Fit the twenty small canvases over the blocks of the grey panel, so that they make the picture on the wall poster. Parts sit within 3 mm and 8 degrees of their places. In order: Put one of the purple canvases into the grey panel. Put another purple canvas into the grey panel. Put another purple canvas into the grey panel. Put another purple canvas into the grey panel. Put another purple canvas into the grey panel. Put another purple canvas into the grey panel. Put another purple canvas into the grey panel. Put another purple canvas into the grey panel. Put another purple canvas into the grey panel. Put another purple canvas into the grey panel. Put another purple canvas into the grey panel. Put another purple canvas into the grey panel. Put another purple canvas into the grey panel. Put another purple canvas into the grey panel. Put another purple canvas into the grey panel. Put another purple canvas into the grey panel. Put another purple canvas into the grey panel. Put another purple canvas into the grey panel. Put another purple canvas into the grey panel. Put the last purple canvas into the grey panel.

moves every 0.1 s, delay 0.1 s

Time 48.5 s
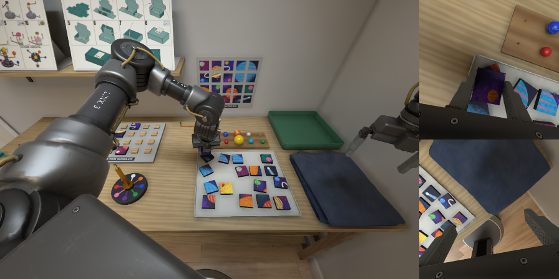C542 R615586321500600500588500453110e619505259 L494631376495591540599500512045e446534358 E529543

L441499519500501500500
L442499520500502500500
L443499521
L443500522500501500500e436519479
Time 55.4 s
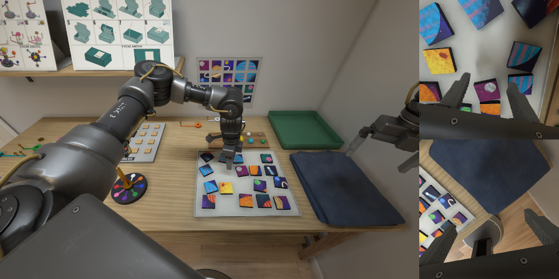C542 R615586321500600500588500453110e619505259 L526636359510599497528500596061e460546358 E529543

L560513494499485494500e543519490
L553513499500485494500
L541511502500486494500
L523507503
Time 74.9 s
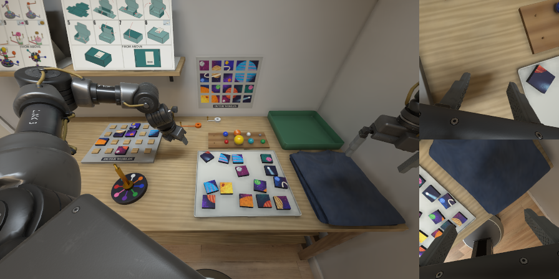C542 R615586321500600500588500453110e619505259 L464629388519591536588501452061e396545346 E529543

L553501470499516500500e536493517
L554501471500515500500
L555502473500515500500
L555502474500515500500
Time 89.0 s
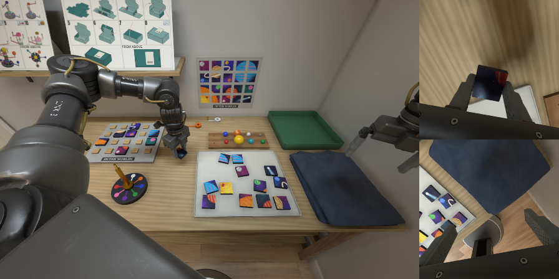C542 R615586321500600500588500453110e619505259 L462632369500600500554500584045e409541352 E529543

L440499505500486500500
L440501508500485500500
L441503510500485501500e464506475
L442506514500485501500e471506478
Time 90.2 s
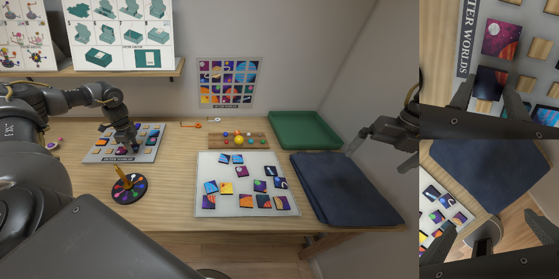C542 R615586321500600500588500453110e619505259 L403641386500600500499500600045e381550334 E529543

hold
hold
L501501500
L502503500
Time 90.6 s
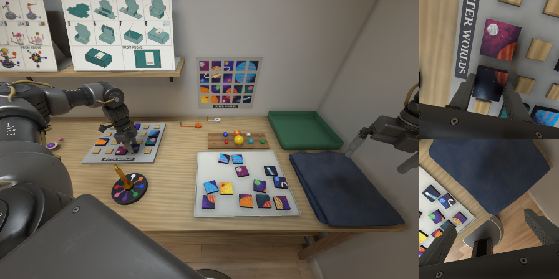C542 R615586321500600500588500453110e619505260 L403641386500600500499500600045e381550335 E529543

L502506500
L501508500
L500509500
L500508500500500500512
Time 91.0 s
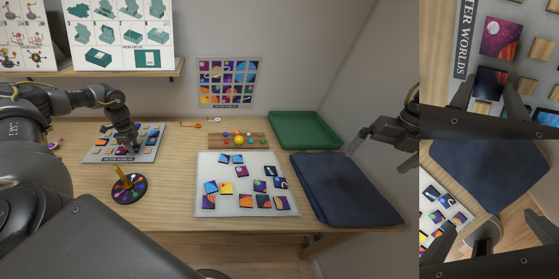C542 R615586321500600500588500453110e619505259 L404643386500600500499500600045e381550335 E529543

hold
hold
L500501500
hold
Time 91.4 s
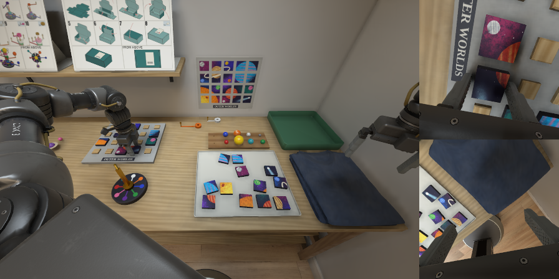C542 R615586321500600500588500453110e619505260 L404646386500600500499500600057e382551336 E529543

hold
hold
hold
hold
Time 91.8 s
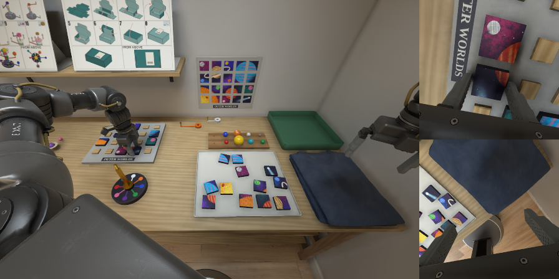C542 R615586321500600500588500453110e619505260 L404646386500600500499500600057e382551336 E529543

hold
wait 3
L501486500
L503474499500500500504
L518469492
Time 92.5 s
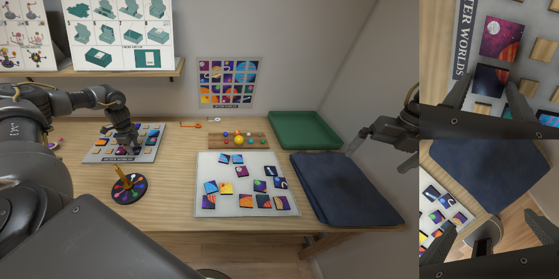C542 R615586321500600500588500453110e619505259 L404642386500600500499500600057e381551335 E529543

L533475483
L546481479
L552487477500500500500e510490508
L555491475
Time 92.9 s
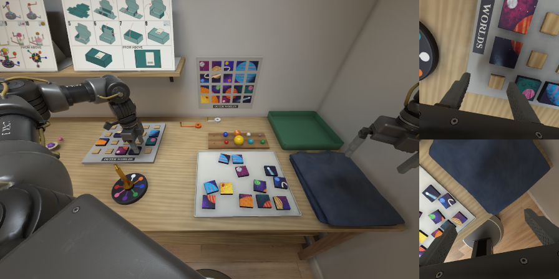C542 R615586321500600500588500453110e619505260 L417633380499600500499500600061e381548335 E529543

L556493474
L555496474e527487519
L555498474e532487521
L555500475e536490522
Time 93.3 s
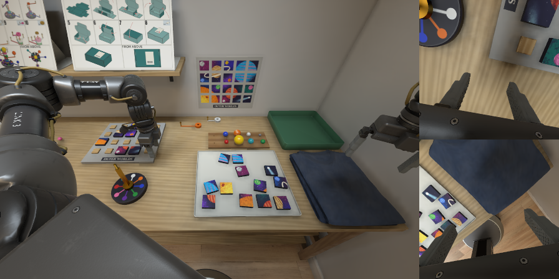C542 R615586321500600500588500453110e619505259 L439630370499600501499499600061e389543341 E529543

L556501474e538493522
L557502474
L556503474
L555504475
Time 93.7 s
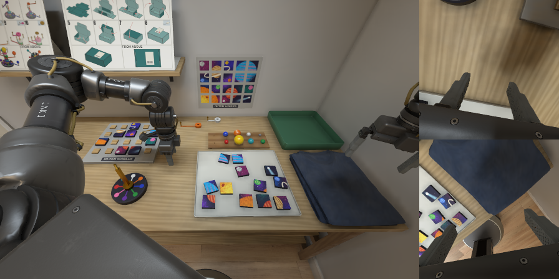C542 R615586321500600500588500453110e619505259 L461631360499600500498500600061e404540349 E529543

L555505475
L555506475e557499515
L555508475e559500512
L554509475e560504508
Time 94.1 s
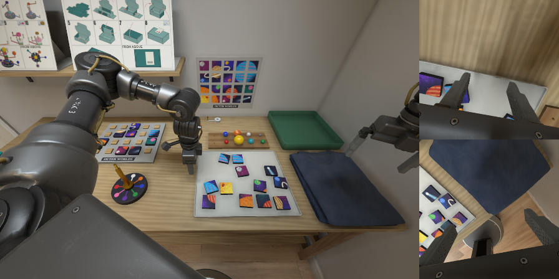C542 R615586321500600500588500453110e619505259 L481633351499600500498500600061e426540357 E529543

L554511475e561508504
L553513476e561510500
L551515477
L544516479
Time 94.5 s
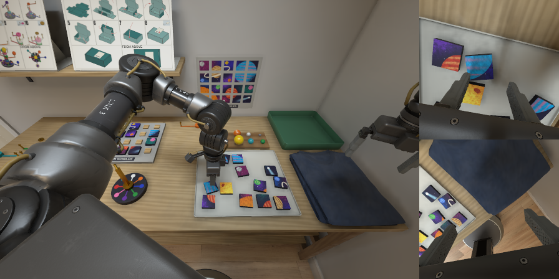C542 R615586321500600500588500453110e619505259 L505638341499600500498500600061e451542359 E529543

L535515484
L520510491
hold
hold
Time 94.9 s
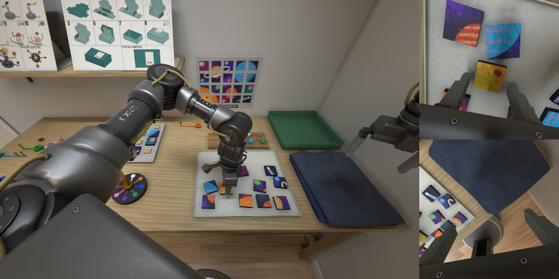C542 R615586321500600500588500453110e619505260 L517643335499600500499500600061e467548357 E529543

hold
hold
hold
L500506500
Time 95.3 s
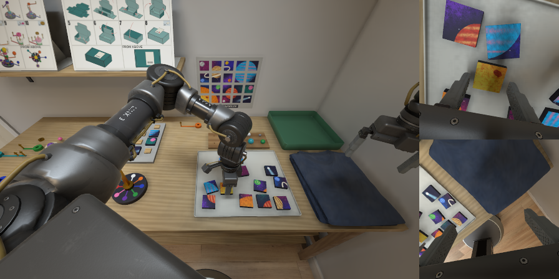C542 R615586321500600500588500453110e619505259 L517643335500600500499500600061e467548357 E529543

L500511500
L500514500
L500512500
L500510500
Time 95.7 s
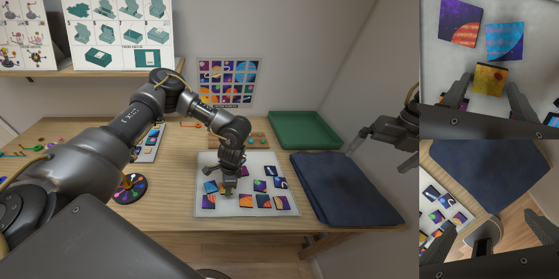C542 R615586321500600500588500453110e619505259 L517647335500600500498500600061e467550357 E529543

L500506499
L500503499
hold
hold
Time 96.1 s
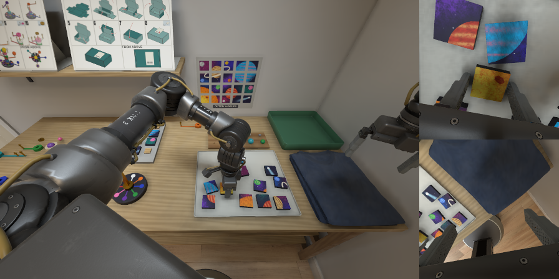C542 R615586321500600500588500453110e619505259 L517649335500600500499500600061e468553357 E529543

L500500500500500500482
hold
hold
hold
hold
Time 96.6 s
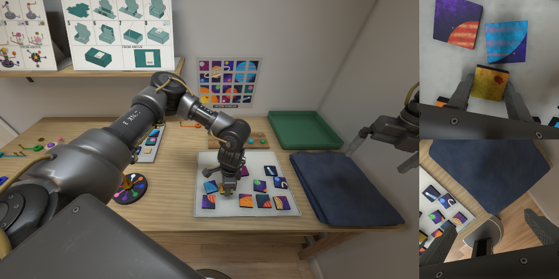C542 R615586321500600500588500453110e619505260 L517649335500600500499500600047e468553357 E529543

hold
hold
L500500500500500500497
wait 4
L500486500
L497474502500501500500e494478501
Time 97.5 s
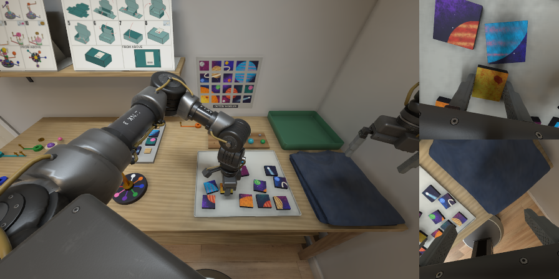C542 R615586321500600500588500453110e619505259 L517649335500600500499500600045e468553357 E529543

L486470514500506500500e480474503
L471477526500512500500e464478505
L459483533500515500500e450483506
L452486533500515500500e445487504
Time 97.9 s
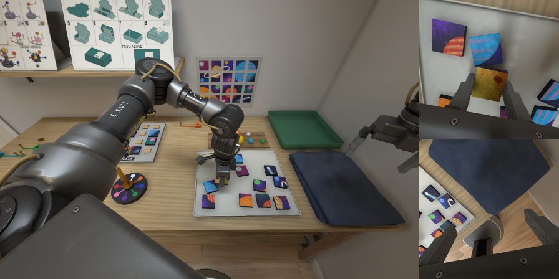C542 R615586321500600500588500453110e619505260 L511639340500600500506500600045e460544358 E529543

L448490530500515500500e442491501
L447491528500515500500e442490497
L447492525500515500500
L445493524500515500500
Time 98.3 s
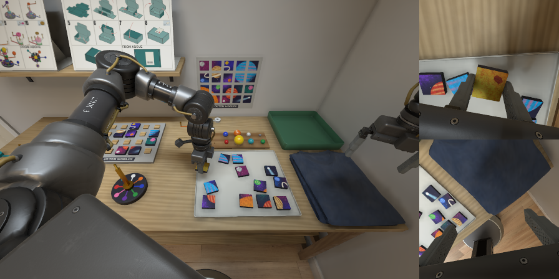C542 R615586321500600500588500453110e619505259 L492635352500600500527500596045e437540358 E529543

L444494524500515500500
L443496524500515501500
L443497522500515501500
L443497521500515500500e451499480
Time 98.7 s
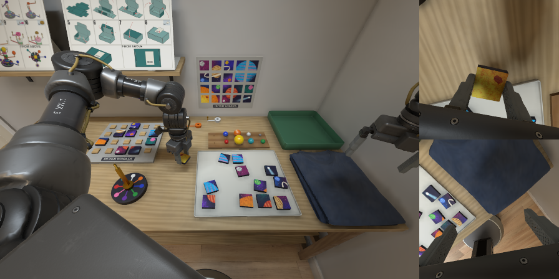C542 R615586321500600500588500453110e619504259 L467632363500600500548500587045e415539354 E529543

L443497520501515500500
L443498519501515500500
L441499518500516501500
L442499518500516501500
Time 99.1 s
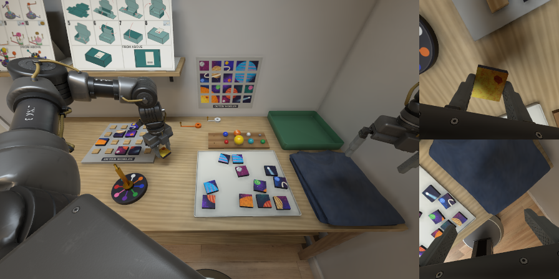C542 R615586321500600500588500453110e619505260 L444631371501600500565500576045e396540345 E529543

L442500517500515501500
L443501516501515500500e473506479
L441502516501515500500
L441502515501515500500
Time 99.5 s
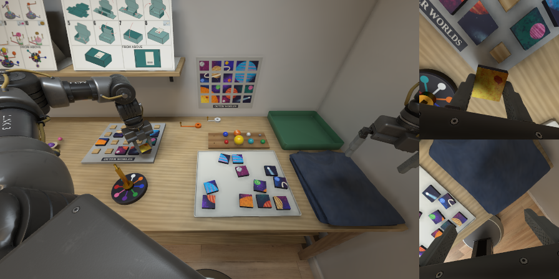C542 R615586321500600500588500453110e619505259 L421632377501600500580500560045e383543336 E529543

L441503514500515501500
L442503513500516501500
L442504512500516501500
L442505511501515501500
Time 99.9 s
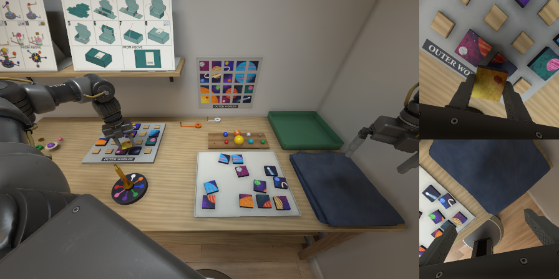C542 R615586321500600500588500453110e619505259 L397633382501600499591500542045e376546330 E529543

L440506510501515501500
L440508508501515500500
L440510506500515501500
L443511503500515501500
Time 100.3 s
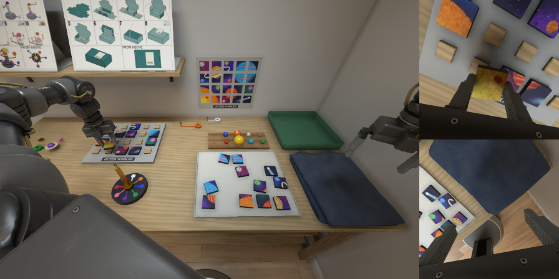C542 R615586321500600500588500453110e619505260 L373636386501600500597499523045e374549328 E529543

L451511501501516501500e507509507
L462511498501515501500e505512506
L478507498501510501500
hold
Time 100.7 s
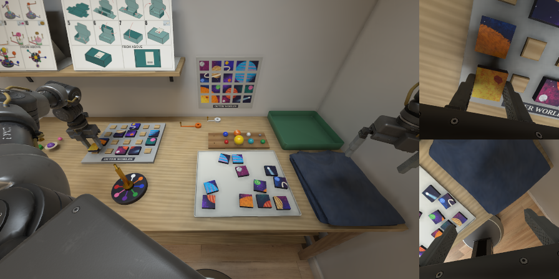C542 R615586321500600500588500453110e619505259 L355641385500600500600500503045e376552330 E529543

L499500501
hold
hold
L501503499
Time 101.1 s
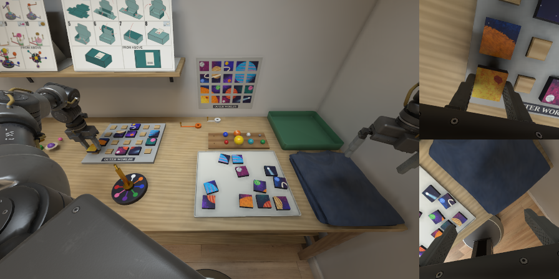C542 R615587321500600500588500453110e619505260 L354641385500600501600500501045e377553331 E529543

L501506499
L500508499
L500509500
L500509500
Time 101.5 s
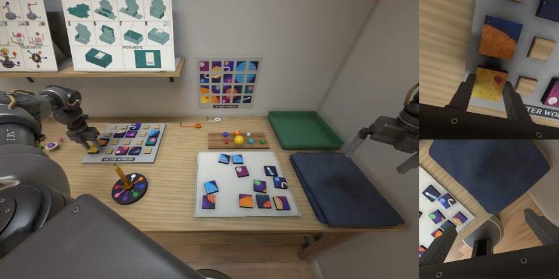C542 R615587321500600500588500453110e619505260 L354644385500600501600500501045e377554331 E529543

L501507500500499500511
hold
L501504500499500499500
hold
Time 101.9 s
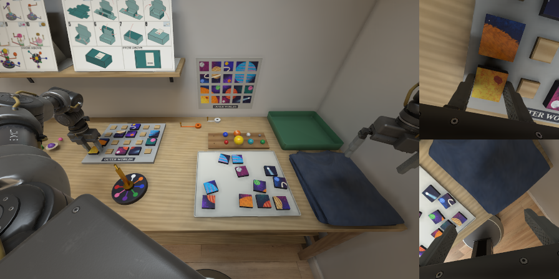C542 R615587321500600500588500453110e619505260 L354646385499600501600500502054e377555331 E529543

hold
hold
L500499499
hold
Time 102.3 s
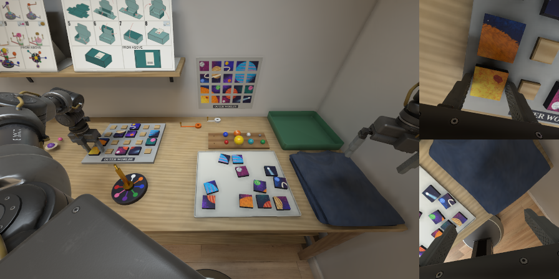C542 R615587321500600500588500453110e619505259 L354646385500600500600500502056e378555332 E529543

hold
hold
L500486500
L503473501500499500504
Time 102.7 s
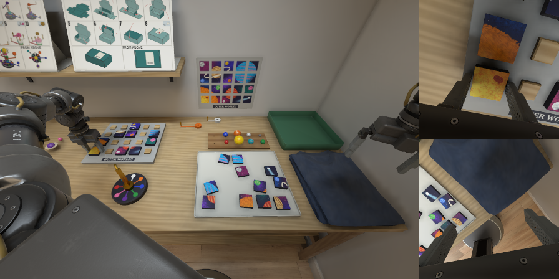C542 R615587321500600500588500453110e619505259 L354646385500600500600500502056e378555332 E529543

L519471506501495500500
L538480509500491500500
L551486508500488500500
L557489503499488500500
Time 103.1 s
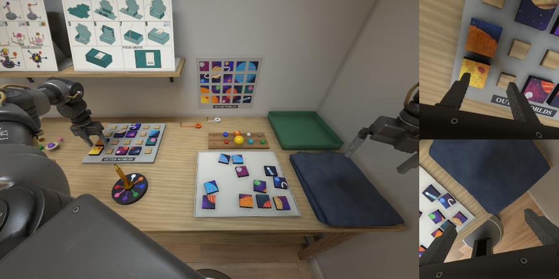C542 R615587321500600500588500453110e619505260 L363636388500600500600500510060e376551331 E529543

L559491497500487500500
L559492492500488500500
L560493488500487500500
L559495485499488500500
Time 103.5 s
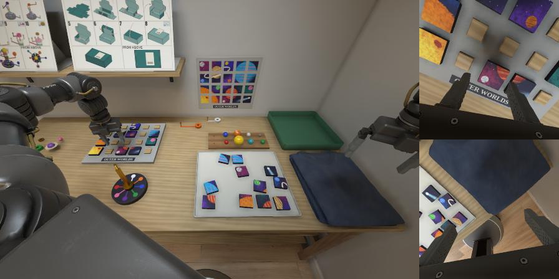C542 R615587321500600500588500453110e619505260 L387633387499600501596500527060e375550329 E529543

L558497484499488499500
L558498483500488499500e509494508
L558498481500487499500e512492511
L558498479499487499500e515490514
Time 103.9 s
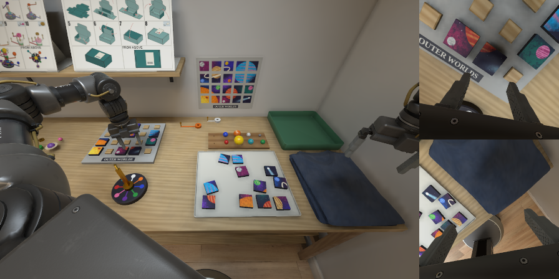C542 R615587321500600500588500453110e619505259 L410631380499600501590500543060e377549331 E529543

L558499478499487499500e520489517
L557500478499488499500e524488519
L556501477499488500500
L556501476499488500500
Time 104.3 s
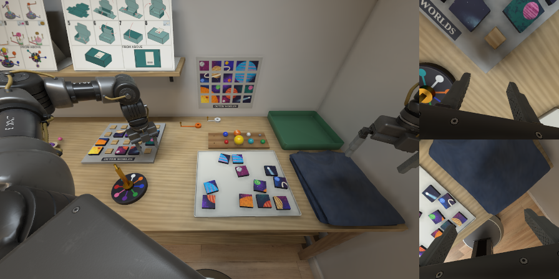C542 R615586321500600500588500453110e619505260 L430630373500600501583500556060e384544337 E529543

L556502476500487499500
L555502476500487499500e538492522
L555502475499487499500e544487522
L555502474499488500500e549487522
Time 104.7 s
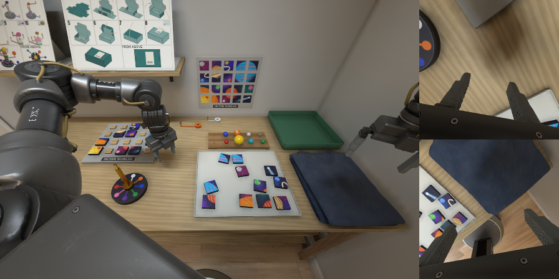C542 R615586321500600500588500453110e619505259 L455631363500600501571500571060e398542346 E529543

L555503474499487500500e552495521
L555503474500487500500e553498519
L554505473500487499500e556500515
L554505473500488499500
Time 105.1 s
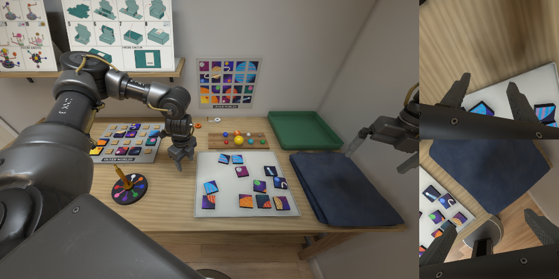C542 R615587321500600500588500453110e619505260 L476633353499600500557500582060e419539355 E529543

L553505473500488500500
L554505472500487500500
L553506473500487500500
L553506473500488499500e560505497
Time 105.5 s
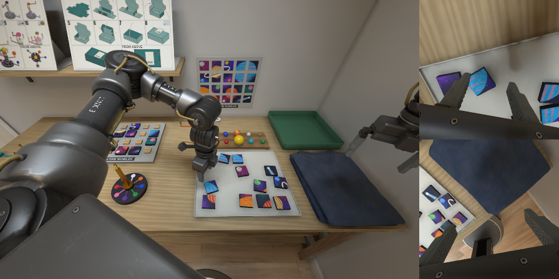C542 R615586321500600500588500453110e619505259 L498634342499600500542500591060e443540359 E529543

L552508472500488499500e560506493
L552509472500488499500e559509489
L551511472500487500500e556512487
L549512473500487500500e552513485
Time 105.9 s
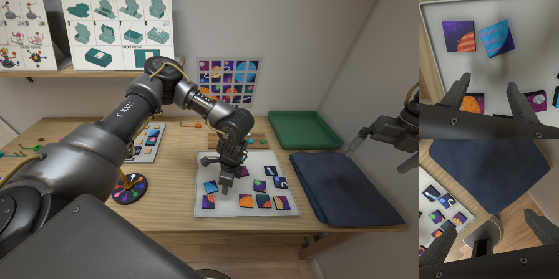C542 R615586321500600500588500453110e619505260 L519638331500600500526500596060e467543357 E529543

L544512476500488500500e547514483
L534511481500489499500e535511485
L519507490500493499500e518508492
hold
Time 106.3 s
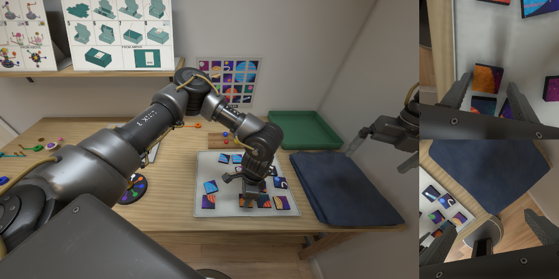C542 R615586321500600500588500453110e619505260 L535643322499600500510500599060e486548350 E529543

L500500500
L499500500500500500500
hold
L500503500
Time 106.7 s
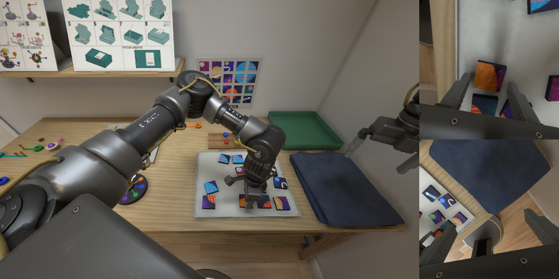C542 R615587321500600500588500453110e620505259 L536643322500600500509500600060e488549349 E529543

L499509500
L498513500
L499513500
L500511500
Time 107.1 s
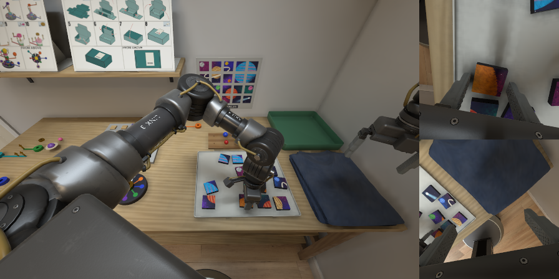C542 R615587321500600500588500453110e619505260 L535647322500600500509500600060e488552349 E529543

L501508500
L500505500
hold
hold
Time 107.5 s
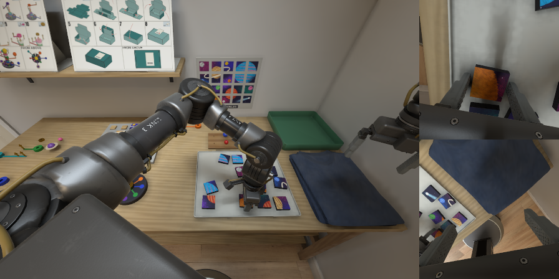C542 R615587321500600500588500453110e619505260 L535650322500600500509500600060e488554349 E529543

hold
L500500500500499500483
hold
hold
hold
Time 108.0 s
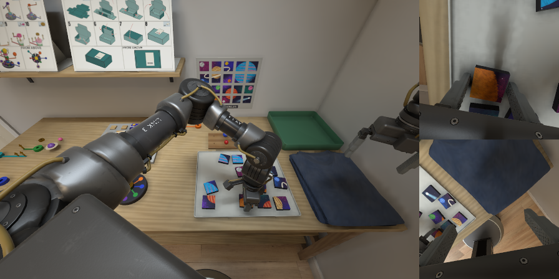C542 R615587321500600500588500453110e619505260 L535650322500600500508500600058e488555349 E529543

hold
hold
hold
hold
L500486500500500500496
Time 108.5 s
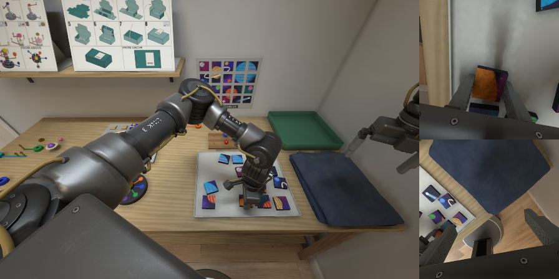C542 R615587321500600500588500453110e619505260 L535650322500600500508500600046e488555349 E529543

L498474502500501500500
L488471514500505500500
L474478526500510500500e468478513
L462484534500513500500e453480518
